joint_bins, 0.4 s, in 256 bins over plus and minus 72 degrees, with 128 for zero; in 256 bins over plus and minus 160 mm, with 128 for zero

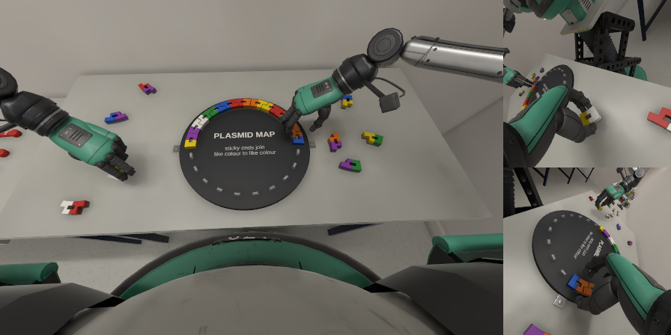R joints 94 65 -102 111 117 -55 -60, 409 -152 56, 1 1 -100, -6 100 1, 47, tips 15 16 124, 24 78 125, 7 77 125, -10 40 66, -21 40 59. L joints 88 89 -98 115 121 -79 -98, 308 312 46, 0 0 -100, 44 90 0, 25, tips 15 -27 124, 23 -67 125, 6 -67 125, -10 -41 57, -22 -41 51. Torso joints 271. Base. Head -2 58. Camera 108 -3 444, 44 -2 -90, -4 -100 0

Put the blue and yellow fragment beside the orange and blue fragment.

132 131 131 106 138 116 117 125 128 128 128 128 128 128 128 128 128 128 128 128 128 128 128 130 122 135 144 122 152 179 26 128 128 128 128 128 128 128 128 128 128 128 128 128 128 128 126 128 128 128 128 128
